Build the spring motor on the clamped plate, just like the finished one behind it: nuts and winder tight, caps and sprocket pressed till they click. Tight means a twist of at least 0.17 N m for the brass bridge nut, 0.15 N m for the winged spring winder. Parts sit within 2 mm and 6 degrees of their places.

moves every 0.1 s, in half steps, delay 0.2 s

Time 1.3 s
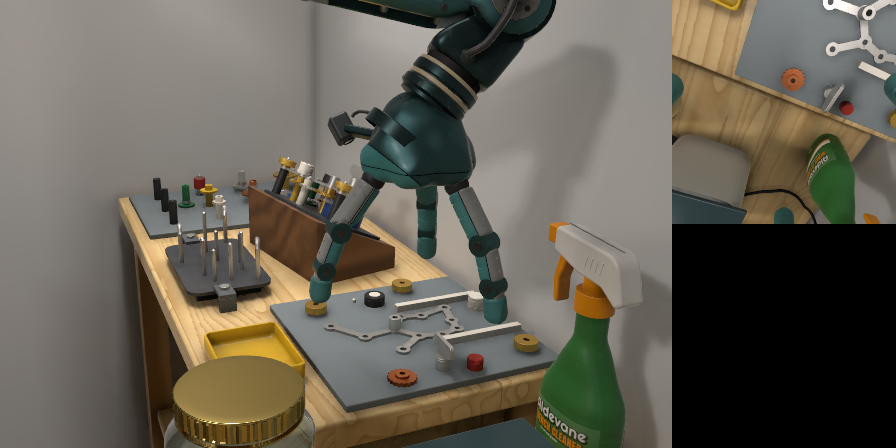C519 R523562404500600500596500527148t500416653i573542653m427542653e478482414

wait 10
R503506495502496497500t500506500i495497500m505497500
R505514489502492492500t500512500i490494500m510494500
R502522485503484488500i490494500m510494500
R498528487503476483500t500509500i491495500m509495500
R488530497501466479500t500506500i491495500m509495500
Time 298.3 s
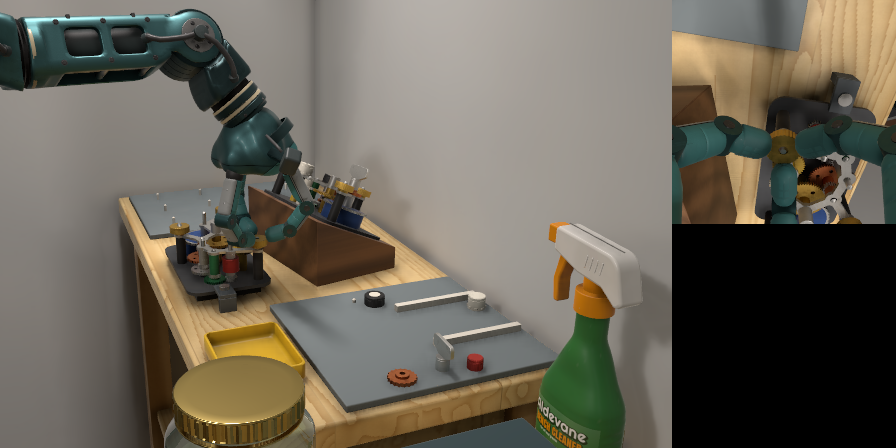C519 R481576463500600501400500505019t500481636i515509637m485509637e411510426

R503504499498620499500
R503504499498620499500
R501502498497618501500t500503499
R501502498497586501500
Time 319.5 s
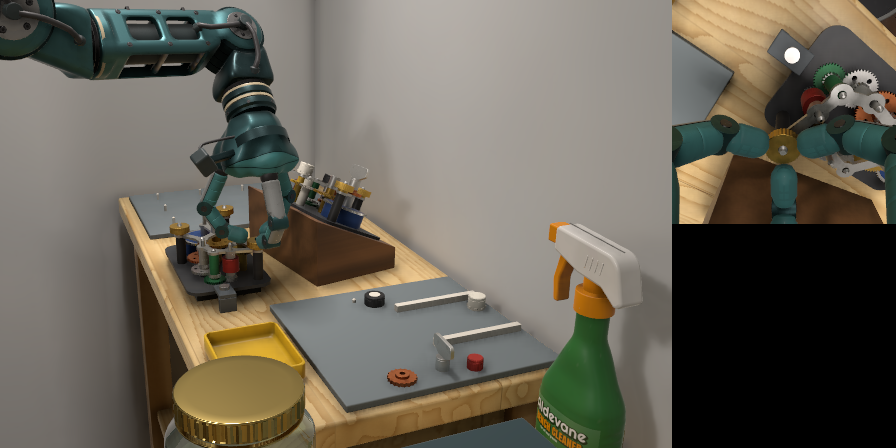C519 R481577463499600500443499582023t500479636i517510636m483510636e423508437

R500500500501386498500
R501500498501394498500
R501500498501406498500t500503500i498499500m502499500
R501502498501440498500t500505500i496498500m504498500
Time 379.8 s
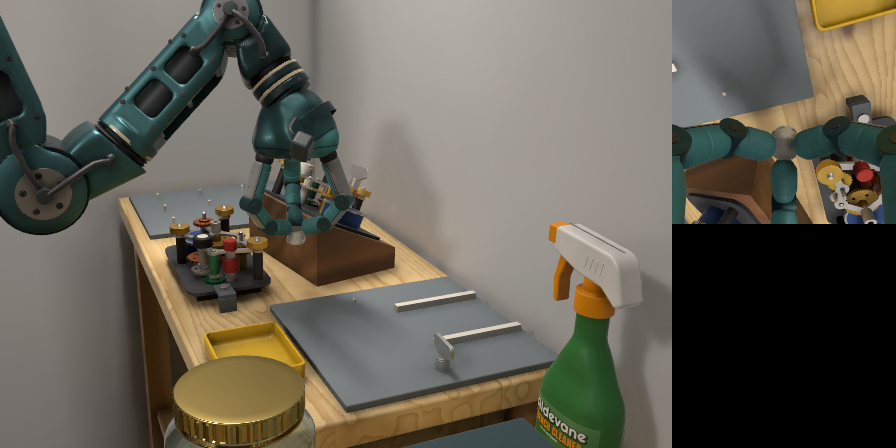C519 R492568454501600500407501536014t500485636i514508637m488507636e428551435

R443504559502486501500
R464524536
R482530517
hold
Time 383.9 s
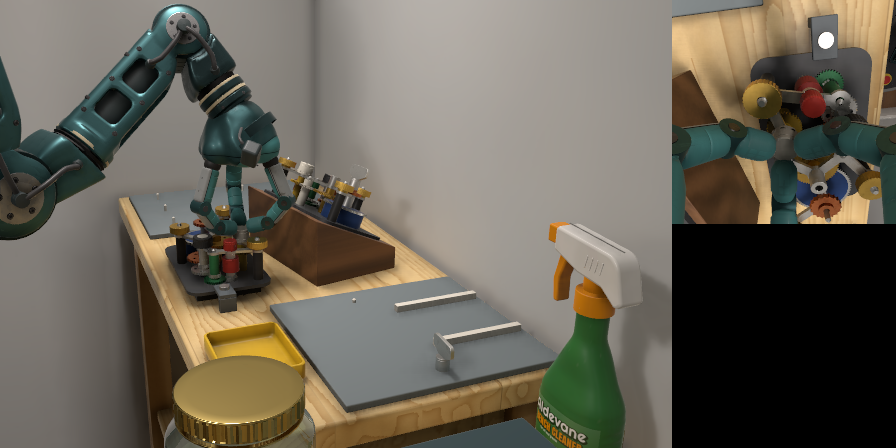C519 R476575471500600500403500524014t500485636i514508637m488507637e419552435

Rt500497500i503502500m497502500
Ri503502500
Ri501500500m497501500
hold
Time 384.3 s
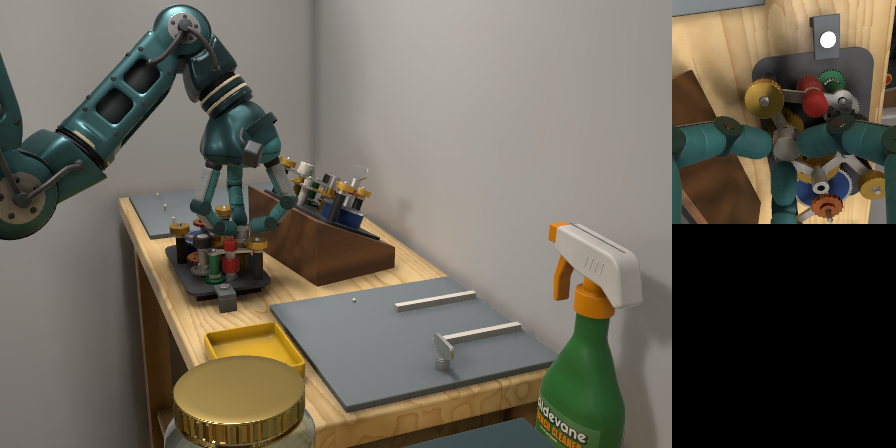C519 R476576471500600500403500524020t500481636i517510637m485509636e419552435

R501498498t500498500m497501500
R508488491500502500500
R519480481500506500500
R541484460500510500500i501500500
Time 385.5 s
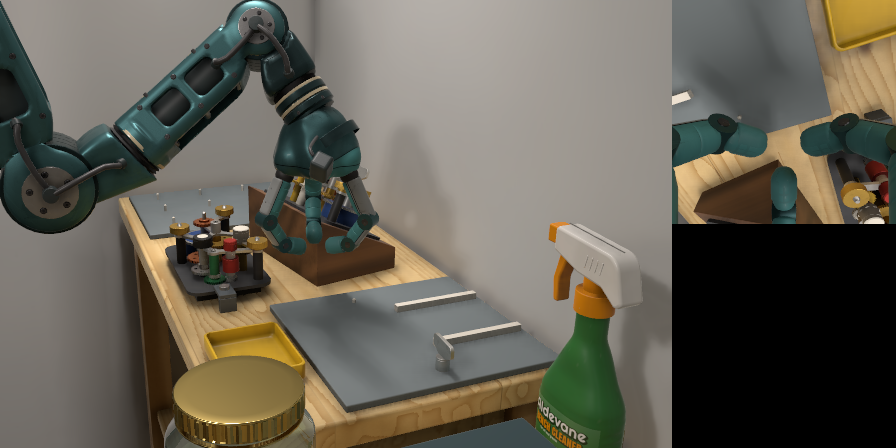C519 R502573446499600500410499544026t500478636i519511637m481511636e432550434

R577500428498518499500
R577500428498518499500
R575500429499518497500
R571500431499518497500
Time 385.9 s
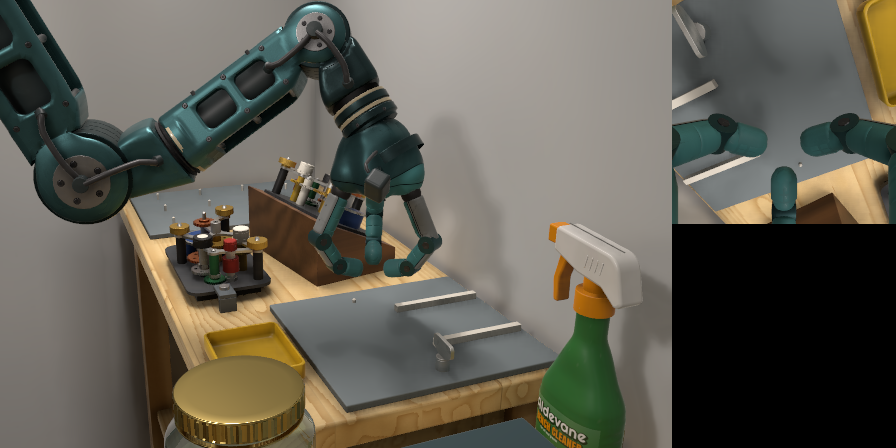C519 R517573431499600500416499555026t500478636i519511637m481511636e444546431

R565502437498518499500
R549512455500512500500
R528520473
R512516488
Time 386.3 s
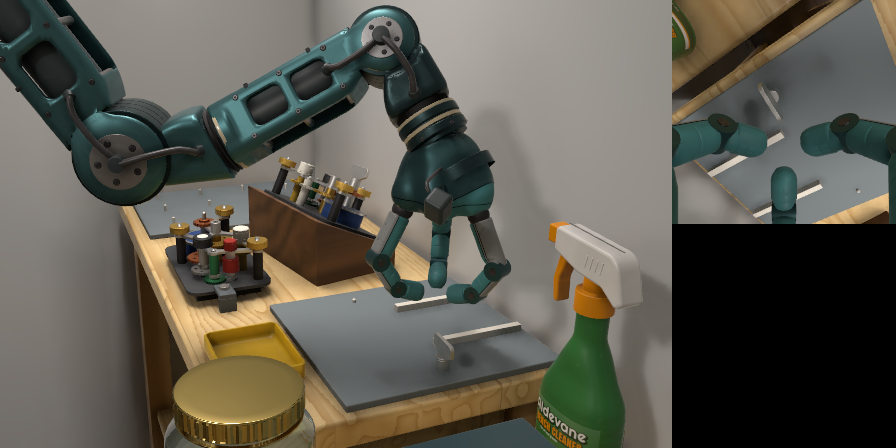C519 R531573417499600500424499565026t500478636i519511637m481511636e456540427

hold
R499500502
hold
hold
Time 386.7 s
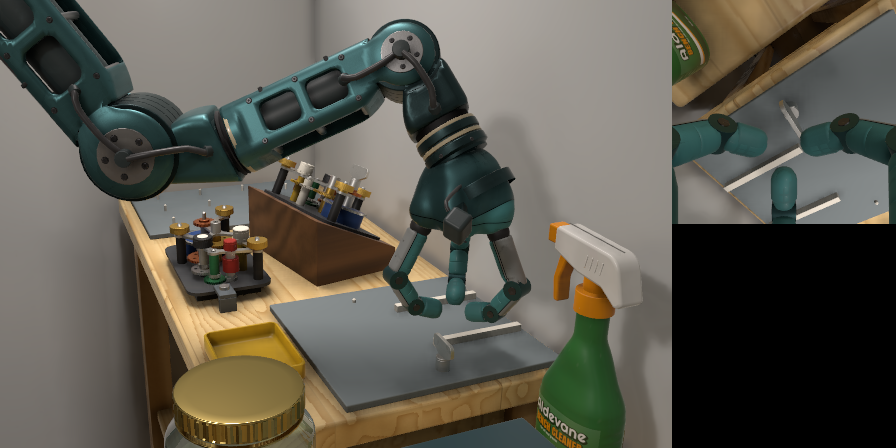C519 R534576414499600500425499566026t500478636i519511637m481511636e458538425

hold
R500516500t500501500i499499499m501499499
R498532499498502499500t500503499i495497497m504497498
R496542500t500501500i499499499m501499499
R497540501t500503499i495497498m504498498
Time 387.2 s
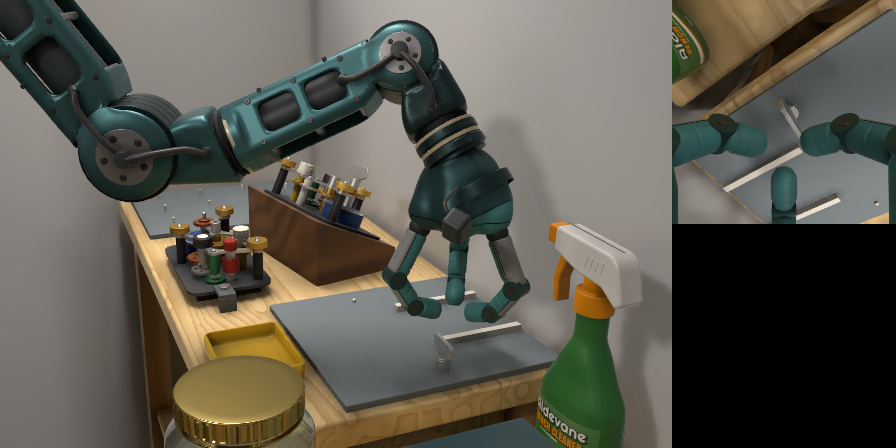C519 R534577415500600500425500566026t500479636i518511637m482511636e458539426

R500536500501500498500t500501501i500500501m500500501
R500528500t500501500i498499500m502499500
R498516499t500500501i502501502m499501502
hold
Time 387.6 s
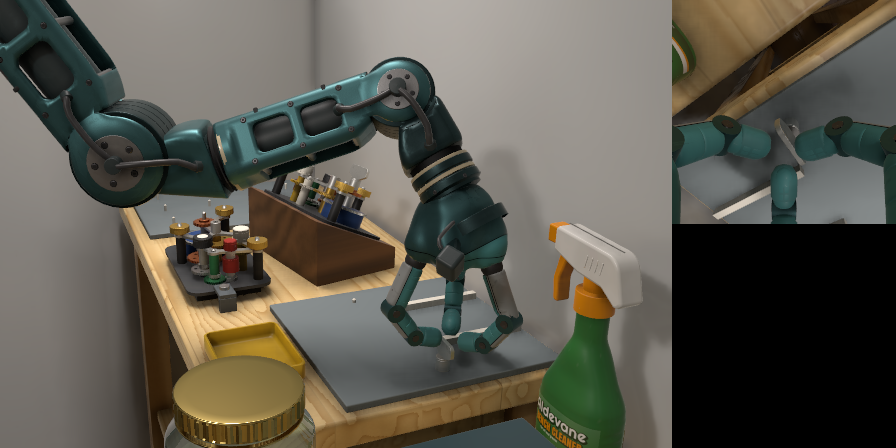C519 R533585415500600500425500566019t500481635i515508635m485509635e455540426

hold
Rt500502500i498499500m502499500
Rt500505500i496498500m504498500
hold
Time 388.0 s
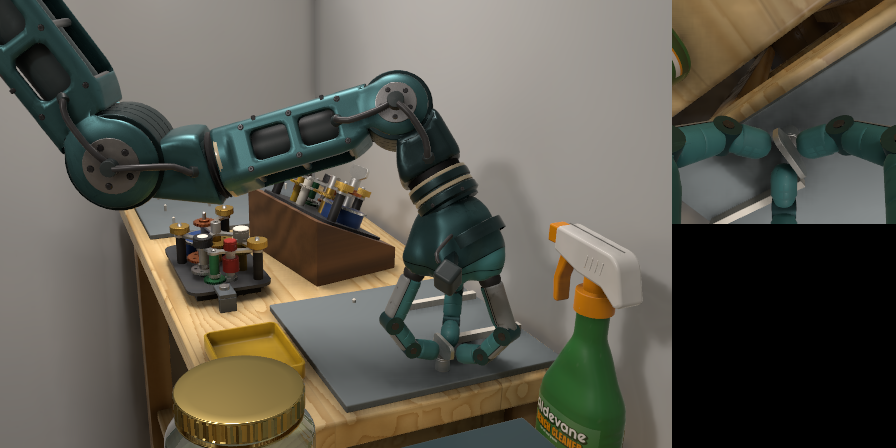C519 R533587414500600500425500566021t500481636i516509637m484509636e455541426

Rt500504500i496498500m504498500
Rt500504500i496497500m504498500
Rt500504500i496497500m504498500
Rt500504500i496497500m504497500
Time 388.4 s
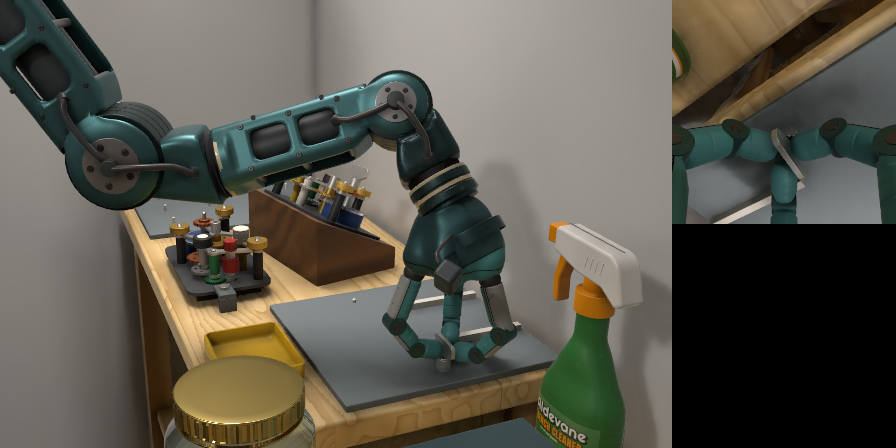C519 R533587414500600500425500566011t500486636i512507637m488507636e455541426

Rt500499500i500500499m505497500
hold
Rt500501499i498499498m501499498
Rt500505498i493496496m504498496
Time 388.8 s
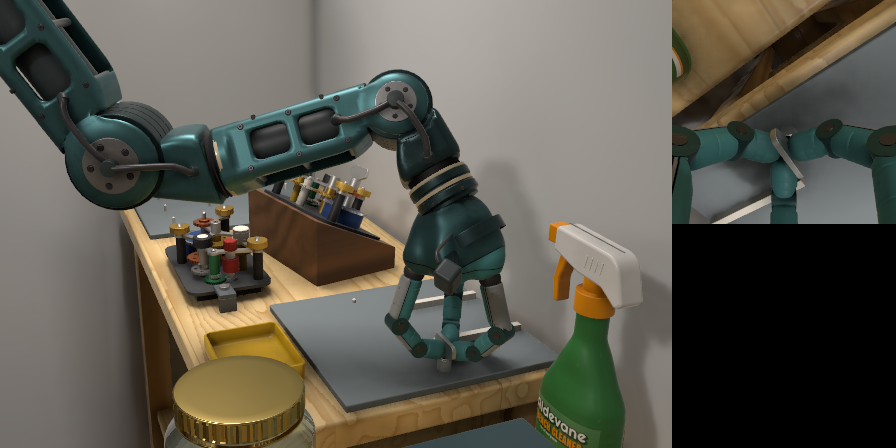C519 R533587414501600500425500566006t500488637i511506637m491505638e455540426

Rt500508496i489494493m507496493
Rt500508494i488493491m510494491
Rt500507495
hold
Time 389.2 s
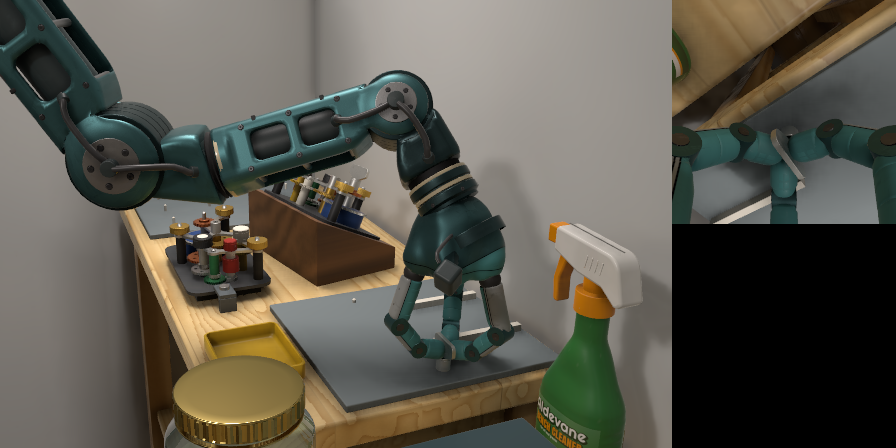C519 R533587414500600500425500566004t500491636i511506637m492505636e455541426

Rt500506496
hold
hold
R500494500
R500482500e502482501
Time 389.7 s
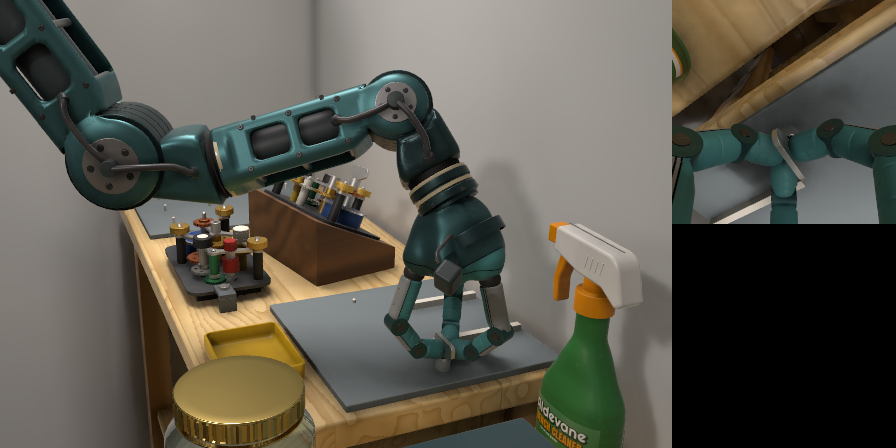C519 R533587414500600500425500566003t500492635i511506637m493504636e455541426

R500468500e502466501
R500458500e502454501
R500450500e502454501
R500444500e503454499
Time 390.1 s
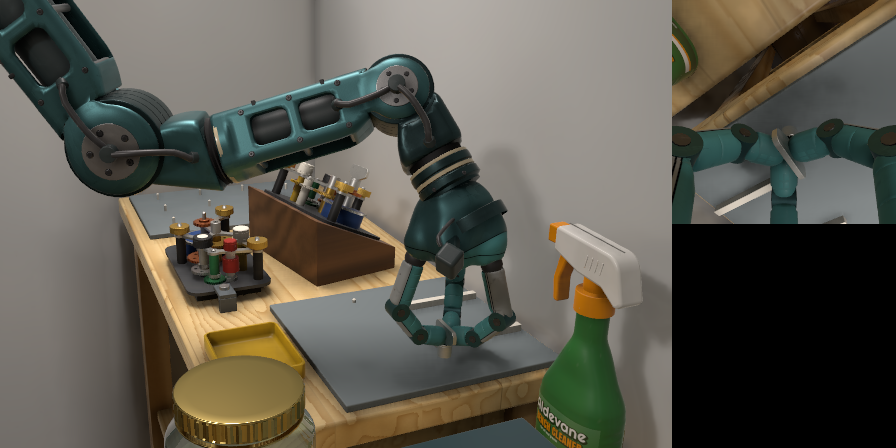C519 R533583414500600500425500566003t500492635i511506637m493504636e455537426

R500448500e502456501
R500456500e500456500
R500458500e500456500
R500456500e500456500
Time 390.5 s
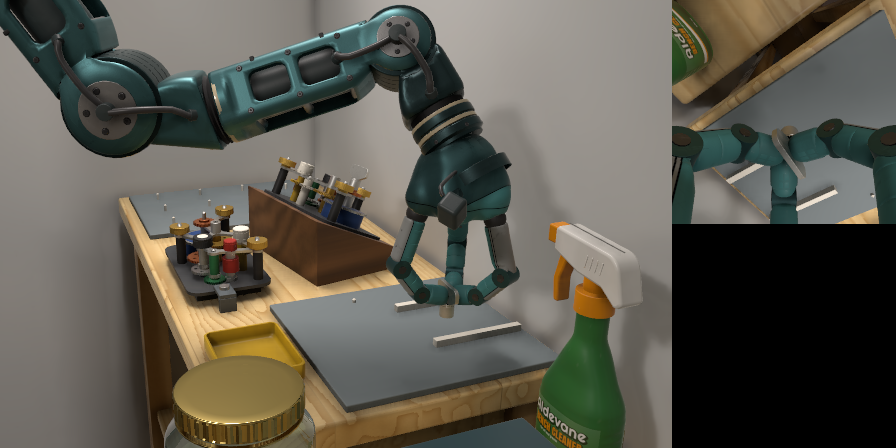C519 R533572414501600500425500566003t500492635i511506637m493504636e455528426

R500456500e502456501
R500456500e502456501
R500456500e500456500
R500456500e500456500
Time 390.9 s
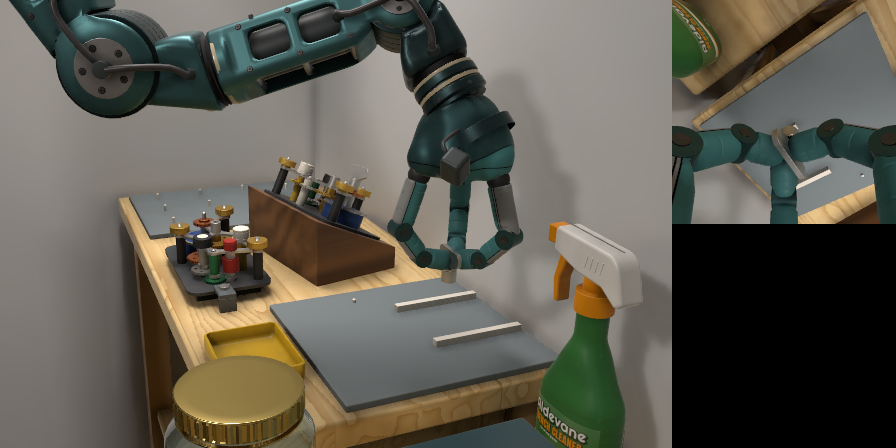C519 R533563414500600500425500566003t500492635i511506637m493504636e455519426

R500456500e500456500
R500456500e500456500
R500456500e500456500
R500456500e500456500
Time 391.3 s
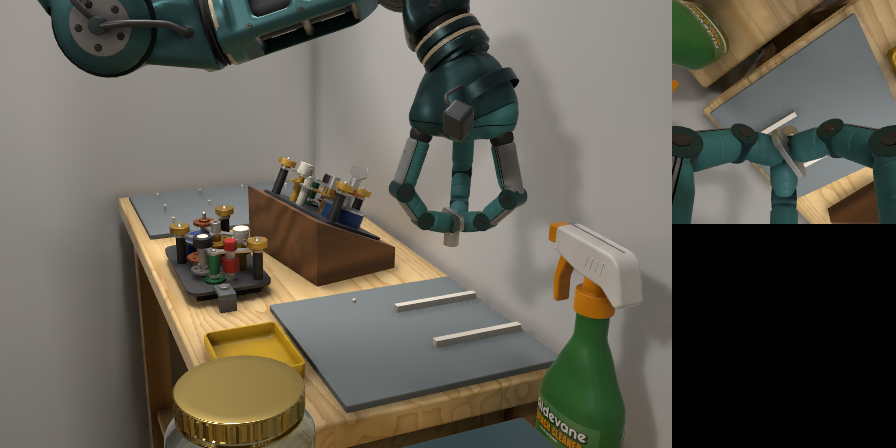C519 R533554414501600500425500566003t500492635i511506637m493504636e455510426

R500460500e500456500
R500468500e497456501
R500482500e497470501
hold
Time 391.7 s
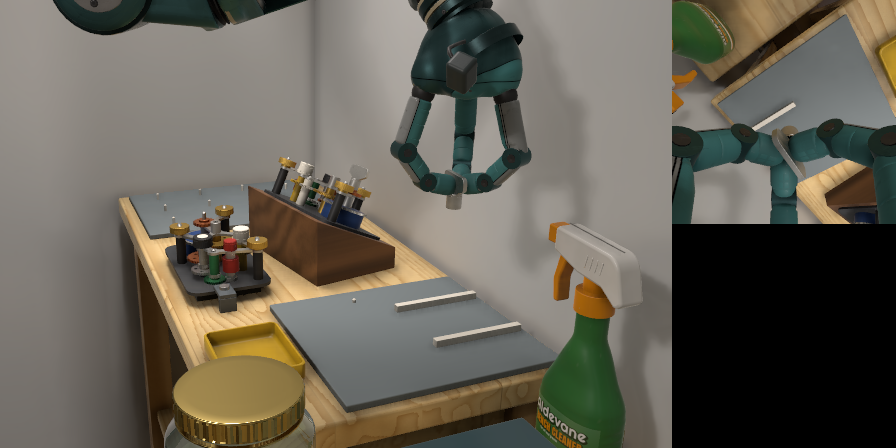C519 R534545414501600500425500566003t500492635i511506637m493504636e455501426

hold
R500498500
hold
hold
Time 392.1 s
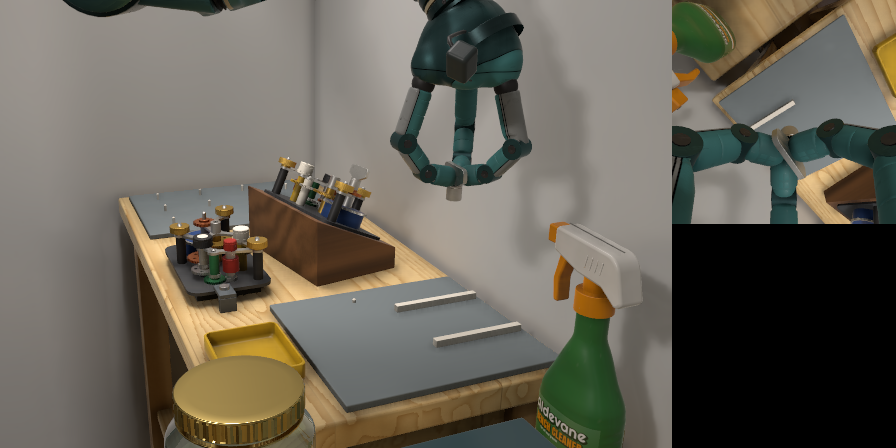C519 R533544414501600500425500566003t500492635i511506637m493504636e455497426

R483502516
R465508535
R444518557
R431522570
R422524577499498502500
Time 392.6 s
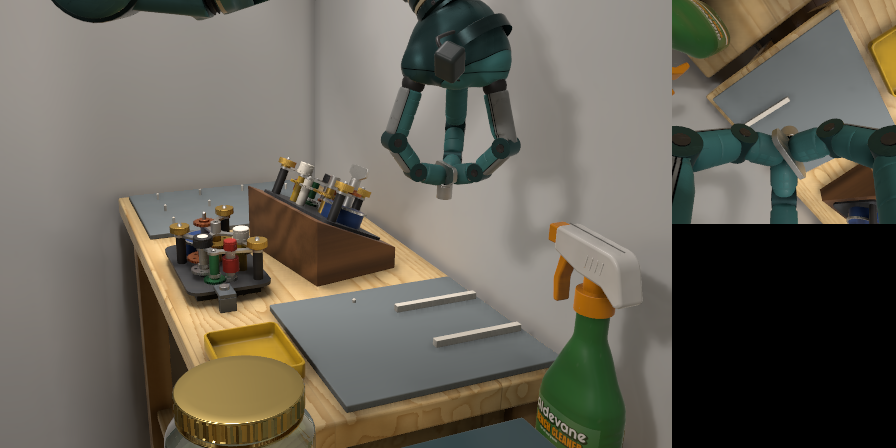C519 R530545418500600500425500566003t500492635i511506637m493504636e452499427

R422524577
R422524577
R422524577
R422524577
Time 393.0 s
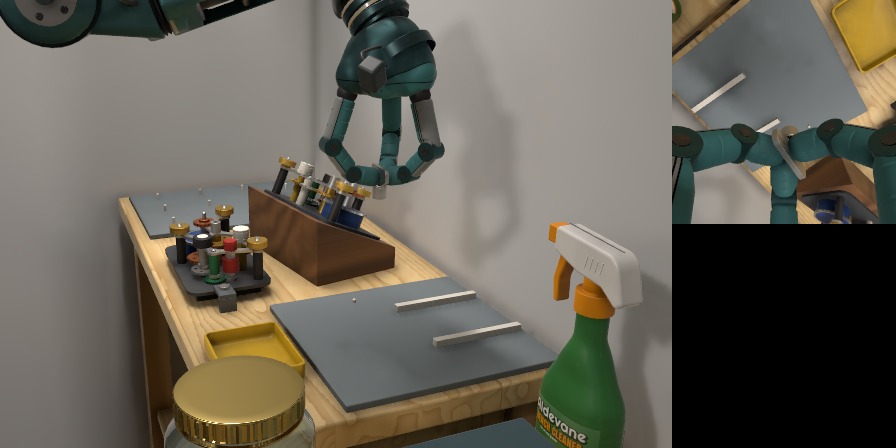C519 R515549433500600499425501566003t500492635i511506637m493504636e438505431

R422526577
R424526578502498501500
R424524578
R422524577
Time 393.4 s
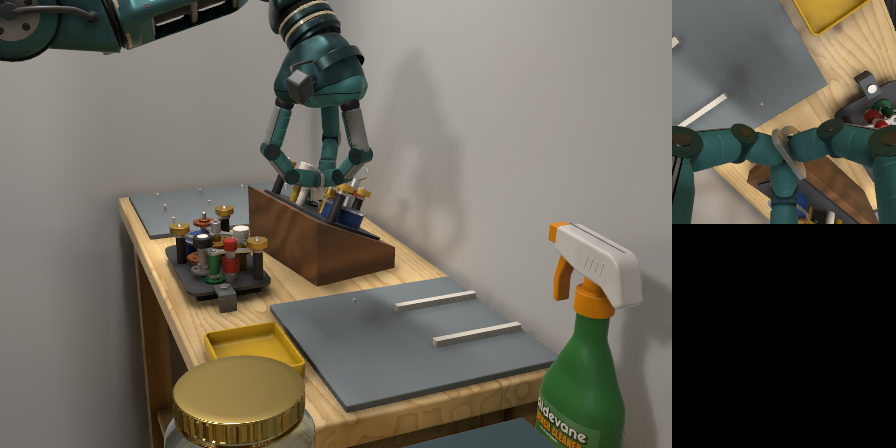C519 R499555449501600499425501566003t500492635i511506637m493504636e427508433

R422524577
R424524578
R424526578
R424524578
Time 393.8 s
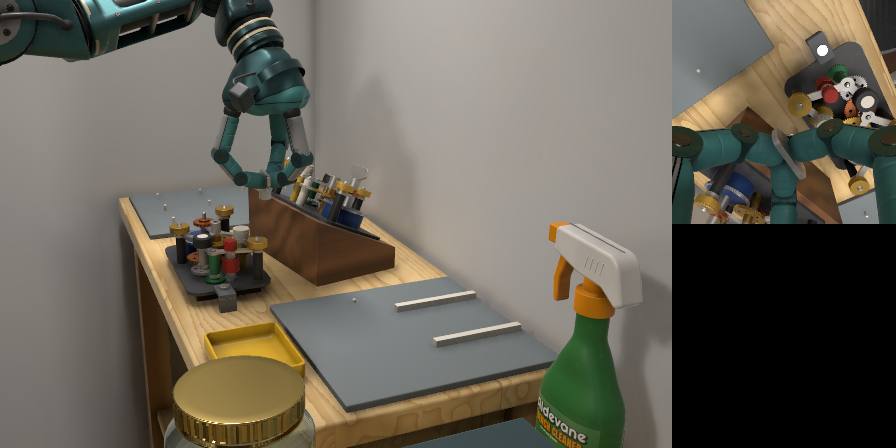C519 R484560465501600500424501565003t500492635i511506637m493504636e420509434

R427524573501498503500
R444524557
R462522538
R481514519
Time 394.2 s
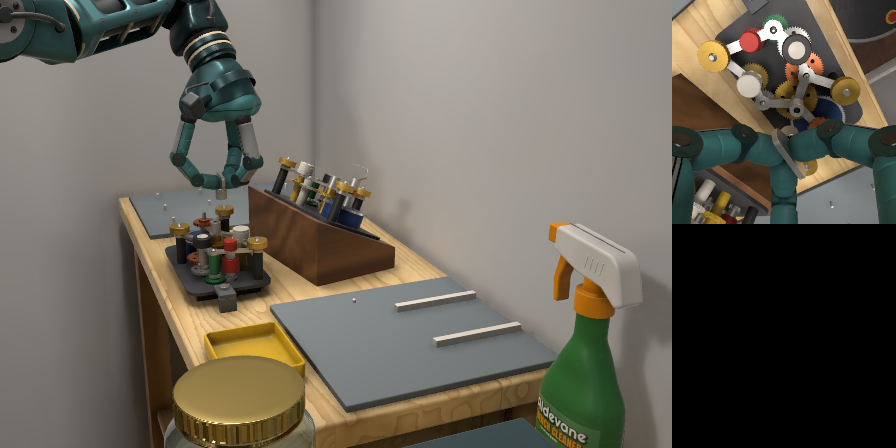C519 R468565481501600499424501565003t500492635i511506637m493504636e418509438

hold
hold
hold
hold
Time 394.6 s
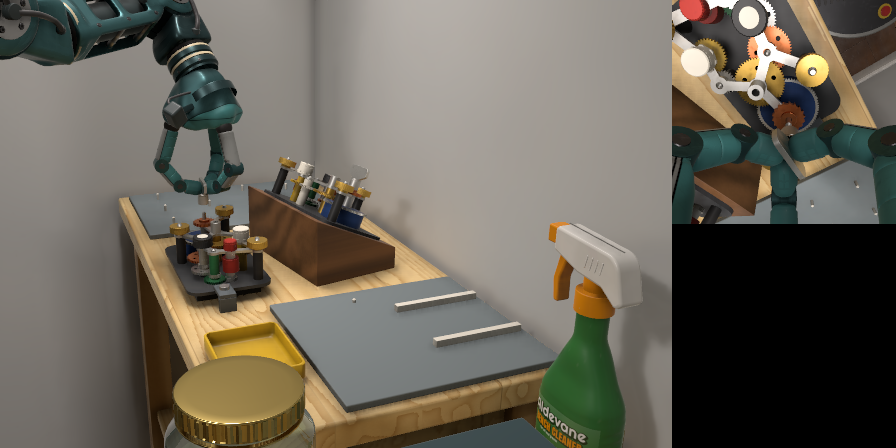C519 R463568486500600499423500564003t500492635i511506637m493504636e417508440

hold
R500504500503500499500
R501508498
R501510498503500499500
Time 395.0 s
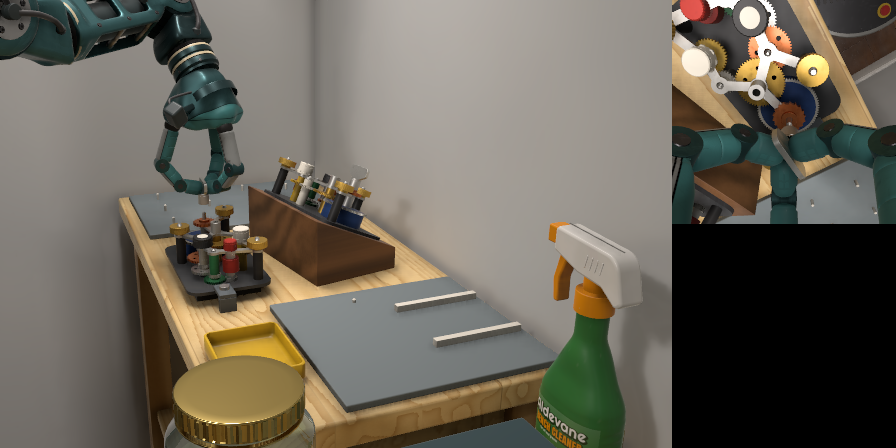C519 R463568486500600500423500564003t500492635i511506637m493504636e418508440

R500510500
R498512499501500498500
R500512500
R500510500
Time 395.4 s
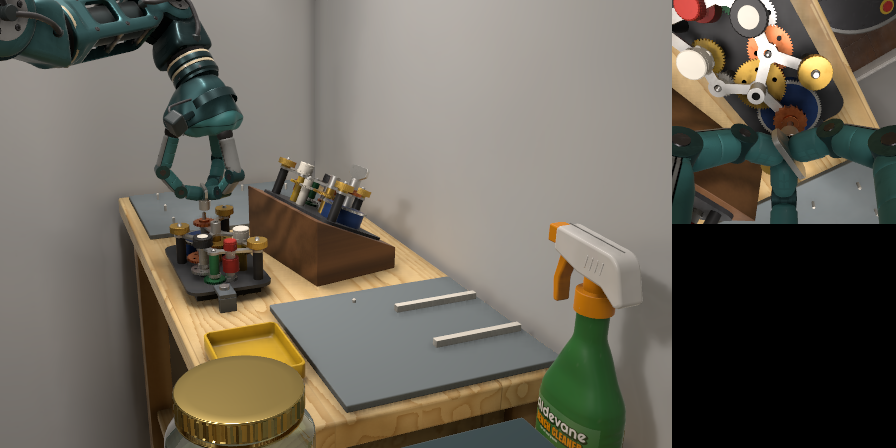C519 R463570486500600502424499564003t500492635i511506637m493504636e417508439

R502508501
R500506500
hold
hold
